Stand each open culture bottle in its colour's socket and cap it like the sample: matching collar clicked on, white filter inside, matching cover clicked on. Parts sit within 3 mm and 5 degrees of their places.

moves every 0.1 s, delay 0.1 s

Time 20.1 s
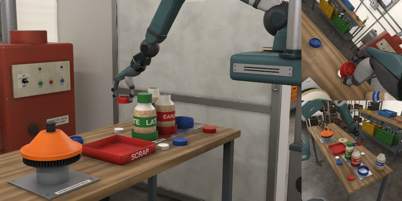C510 R477568655499600501415499553051t516512624i521578625m504578625e545445616

R546474511499507499500
R550482509500507499500
R553491507500507499500
R552497506500507499500
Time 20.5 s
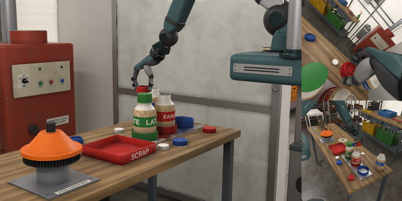C510 R499558659500600500422500563051t516512624i521578625m504578625e560430615

R548501505500507499500
R536504504500506500500
R523506503500504500500
R511504502t499517498m501493499
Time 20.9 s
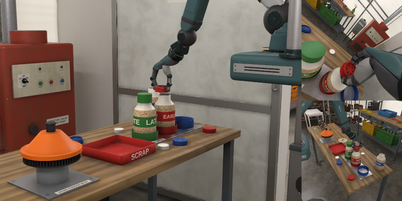C510 R514559660499600500428499569051t516512624i521578625m504578625e565427616

hold
R501500501500500499500
hold
hold
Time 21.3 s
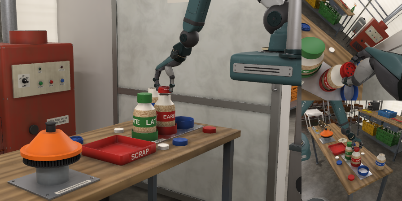C510 R516560660500600500428500569051t514512624i521578625m504578625e566427617

R499503500t502522497i500487498m500491498
R499506500t504538490i499476494m500485496
R499509500500500500500t506551482i499467490m500480494
R500510500t506551481
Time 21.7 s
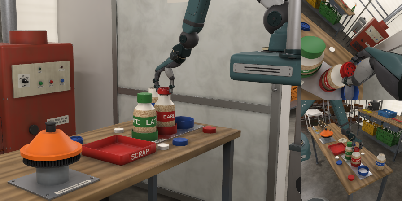C510 R516562660500600500428500569050t514513624i521577625m504578625e565428617

R500510500t506551481i499466489m501479494
R500510500t505551480
R500511500
R500511500
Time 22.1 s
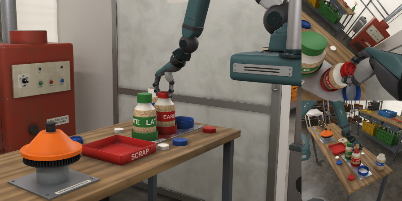C510 R516566660500600500428500569049t516513624i520577625m503577625e563431620

R500514500
R500516501
R500515501
R501513500
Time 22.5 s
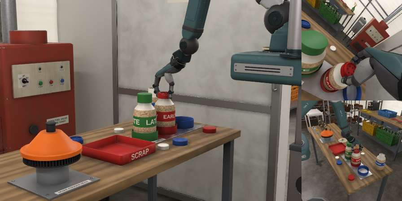C510 R515567660499600501428499569049t517512624i520576625m504576624e562433621

R501507500
R501501500
R501496500
R501492500
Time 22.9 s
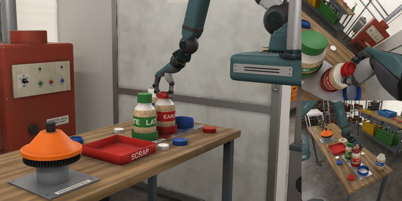C510 R515566660500600500428500569049t517512624i520576625m504576625e562432620

R500492500
hold
hold
hold
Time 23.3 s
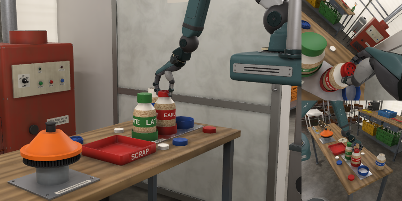C510 R516565660500600500428500569049t516512624i520576625m504576625e563431619

R500501500t503541489i501475494m501485496
R500505499t501515499i500491499m500495499
Rt500499500i499501500m500501500
Rt500497500i499503500m500503500
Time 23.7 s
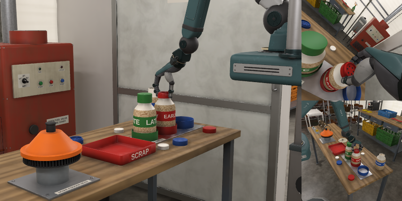C510 R515566660500600500428500569050t516511625i520576625m504576625e563432620

R501500500t500496499i499505500m500505500
R500499500t500491499i500513500m500513500
R500491499t499493500i501509500m500509500
R501482496t499498500i501505500m501505500
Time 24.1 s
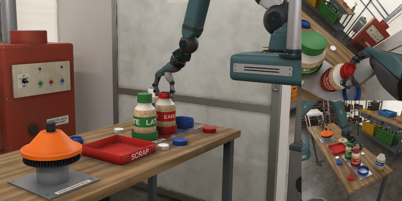C510 R515566660500600500428500569067t516504624i519586625m503586626e563432620

R505476486500498500500t499503501i501500500
R508475474500496500500t500504500
R508480461500494500500
R506488452500492500500
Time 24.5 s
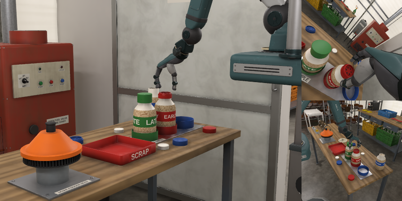C510 R518555650500600500424500566067t515505624i521588625m504588625e569422610

R505499448500490500500t500501500
R503510447499489499500
R501522450499489499500
R498531454499489500500
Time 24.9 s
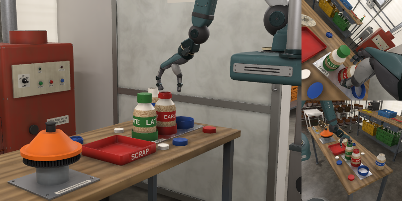C510 R520557631500600500416500555067t515506624i521588625m504588625e569420604

R493537459499490500500
R489541464499490500500
R487544468500490500500
R487546471500491501500
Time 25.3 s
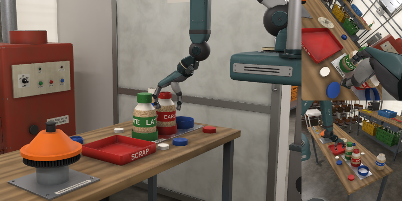C510 R517573615501600500409500541066t515506624i521588625m504588625e553430604

R489546476500493501500
R491544481500494500500
R494535488
R498524494
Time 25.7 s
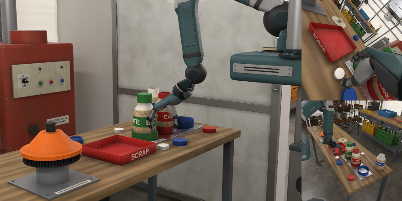C510 R512592606501600500405500532066t515506624i521588625m504588625e536449603

R500512498
R500504499500500500500
hold
hold
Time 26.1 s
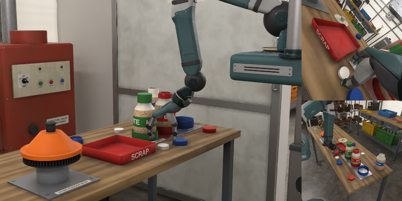C510 R512597605500600500405500531066t515506624i521588625m504588625e532456603

R500504500t500506500i500495500m500495500
R500510500
R500512500i500495500m500495500
R500512500t500504500i501495500m500495500
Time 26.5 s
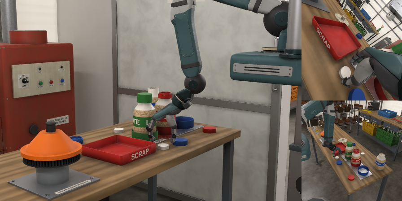C510 R512599605500600500405500531058t516511624i521584625m504584626e532458603

R500509500t499504500i501495500m500495500
R501506500t499504500i500495500m500495500
Rt500504500i500495500m500495500
R500501500t500504500i500495500m500495500
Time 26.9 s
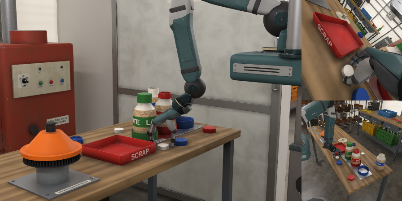C510 R512603605500600500405500531048t515515624i521578625m504578626e530462603

Rt500504500i500495500m500495500
Rt500504500i500495500m500495500
Rt500504500i500495500m500495500
Rt500504500i500495500m500494500
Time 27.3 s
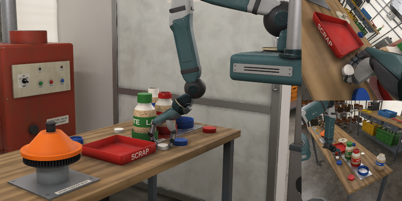C510 R512603605500600500405500531037t515519624i521572625m505572626e530463603

Rt500499500i500499500m500494500
Rt500503499i500498499m500499499
Rt500508499i500496499m500499499
R500498500t501513498i500494499m500499499
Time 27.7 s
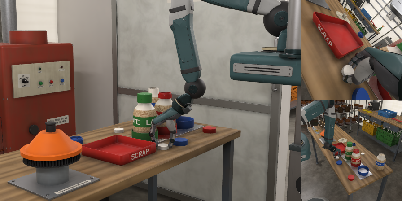C510 R512603605500600500405500531035t515519624i521569625m504569626e530463603

R500489501m500497499
R501477502i499492498m500495498
R504465506500502500500
R506456512500504500500
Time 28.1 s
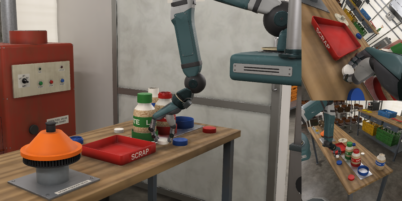C510 R512596606500600500405500532033t515521624i521569625m504569625e532458603

R507453518500506500500m500496499
R507453522500507500500
R507454525500508500500
R506455528500508500500
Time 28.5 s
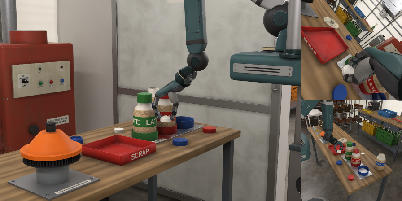C510 R515577614500600500408500540033t515521624i521569625m504569625e545438604

R503458533500508500500
R500462537500509499500
R500466541500509499500
R501469544500510500500
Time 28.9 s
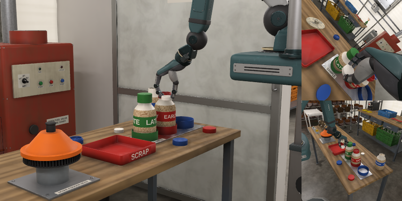C510 R516557630500600500415500553033t515521624i521569625m504569625e566421603

R502479548500510500500
R501490551500510500500
R500502551501510500500
R500510547501508500500
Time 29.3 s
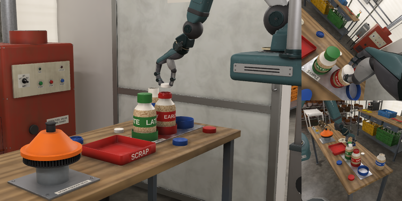C510 R516552647500600500423500564033t515521624i521569625m504569625e571420606

R501514534500506500500
R501513521
R500508510501501500500
hold
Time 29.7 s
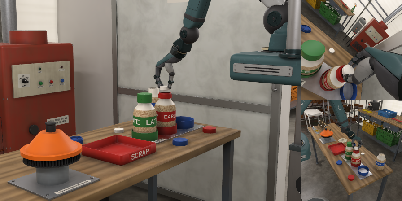C510 R516557660500600500428501569033t515521624i521569625m504569625e568425615

hold
hold
R501502500
R501505500
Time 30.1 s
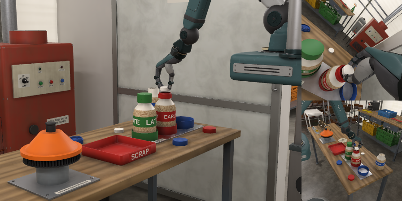C510 R516558660500600500428500569033t515521624i521569625m504569625e567426615

R501507500
R500507500
R500505500t500511498i500493499
R500503500
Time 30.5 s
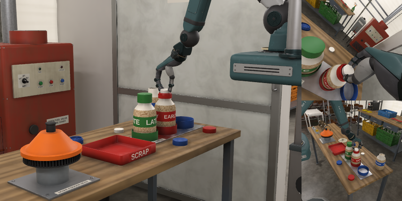C510 R516560660500600500428500569033t515521624i521569625m504569625e566427617

hold
hold
hold
Rt500506499i500496499m500498500
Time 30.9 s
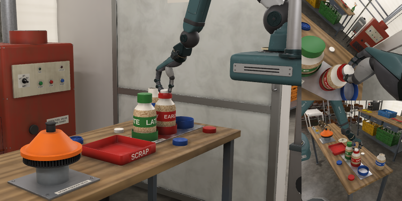C510 R516560660500600500428500569033t515521624i521569626m504569625e566428617

Rt500501500i499500500m500499500
Rt500498500i500502500m500502500
Rt500496500i500504500m500504500
Rt500490500i500512500m500512500
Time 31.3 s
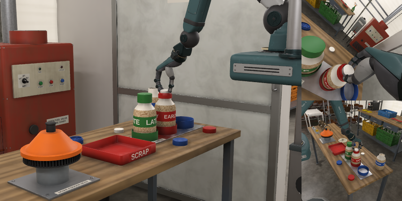C510 R516561660500600500428500569036t515519624i521571626m504570625e566428617

Rt500480500i500523500m500522500
Rt500484500i500518500m500518500
Rt500491499i500510499
hold
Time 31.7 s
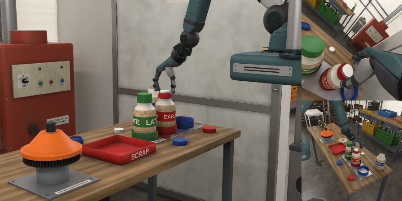C510 R516561660500600500428500569074t515502625i521592626m504591626e566428617

hold
hold
Rt500500501
R501495500
R502487500500501500500
